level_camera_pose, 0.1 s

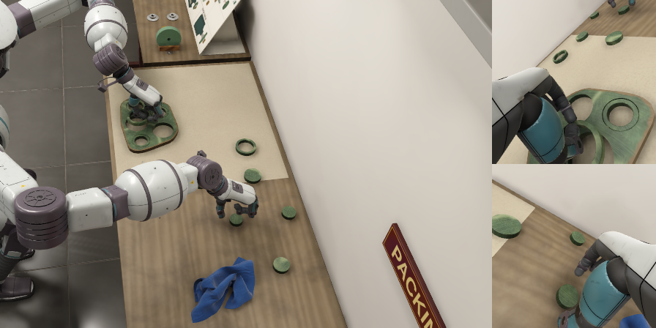R 120 1416 1043, 0 100 0, 100 0 8, 47, tips 21 12 153, 21 105 155, 9 54 93. L -194 1413 1422, 6 100 -1, -98 6 16, 0, tips 24 -45 133, 27 -67 136, 9 -55 80. Base. Camera 1456, 8 75 66, 99 -10 0
R530854511500600500600500508047t500500500i500500500m500500500 L452853606506600499402506516000t500500500i500500500m500500500 B500500500

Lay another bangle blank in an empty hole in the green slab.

Rt501499500 L450855606505600498402506518000t502486492i503515491
